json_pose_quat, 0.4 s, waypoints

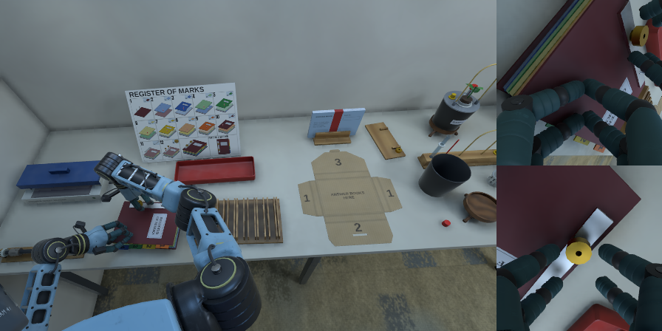R 573 -106 68, 1 -8 -100, 99 12 0, 35, tips 19 -26 131, 19 26 131, -19 25 131, -19 -25 131. L 485 -13 55, 20 -66 -73, 20 -70 69, 0, tips 19 10 131, 19 -3 126, -19 -2 126, -19 10 131. Base. Camera -30 -237 909, 52 -26 -81, -48 -87 -3
{"right": {"position": [0.573, -0.106, 0.068], "rotation": [0.031, 0.664, 0.746, -0.029], "gripper": 0.035, "thumb": [0.019, -0.026, 0.131], "index": [0.019, 0.026, 0.131], "middle": [-0.019, 0.025, 0.131], "ring": [-0.019, -0.025, 0.131]}, "left": {"position": [0.485, -0.013, 0.055], "rotation": [0.365, 0.920, 0.133, 0.055], "gripper": 0.000, "thumb": [0.019, 0.010, 0.131], "index": [0.019, -0.003, 0.126], "middle": [-0.019, -0.002, 0.126], "ring": [-0.019, 0.010, 0.131]}, "base": [0.000, 0.000, 0.000]}

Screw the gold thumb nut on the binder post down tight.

{"right": {"position": [0.588, -0.096, 0.067], "rotation": [0.040, 0.181, 0.983, -0.011], "thumb": [0.019, -0.025, 0.131]}, "left": {"position": [0.484, -0.013, 0.049], "rotation": [0.367, 0.919, 0.134, 0.053], "thumb": [0.019, 0.007, 0.130], "index": [0.019, -0.009, 0.129], "middle": [-0.019, -0.008, 0.129], "ring": [-0.019, 0.007, 0.129]}}
